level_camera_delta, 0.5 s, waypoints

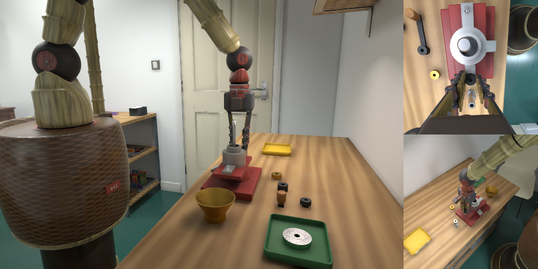R 120 236 814, 0 100 0, -93 0 36, 24. Base. Camera 346, -1 23 97, 100 3 0

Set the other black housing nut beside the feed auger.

R500500500500363500490 B500500500
